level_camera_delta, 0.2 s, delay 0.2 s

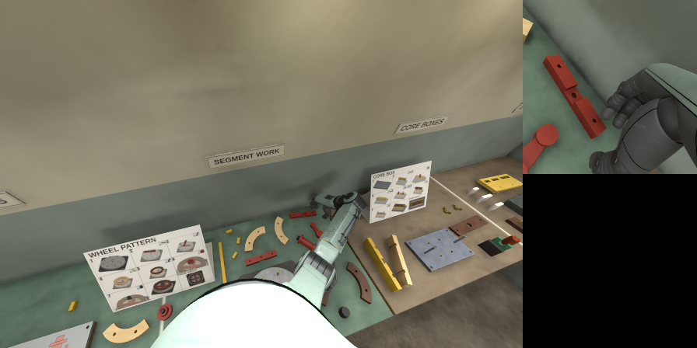R 317 818 524, 7 100 4, -53 0 85, 46, tips 20 23 149, 31 88 150, 8 88 149, -14 49 80. Base. Head -9 45. Camera 876, 0 71 71, 100 0 0

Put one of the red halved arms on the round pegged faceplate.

R499518500500502500499t500500500i500499500m500499500r500500499 B500500500
